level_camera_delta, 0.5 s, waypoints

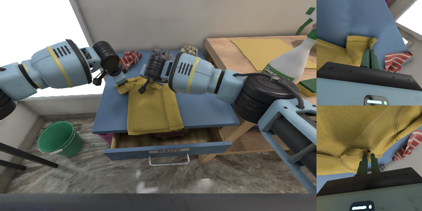R -30 418 498, -10 76 64, -91 -32 24, 11. L -185 418 476, -3 92 40, -56 -34 75, 3. Base. Head 0 52. Camera 568, 0 79 62, 100 0 0

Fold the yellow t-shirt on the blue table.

R501486495500500500511 L500500500500500500497 B500500500
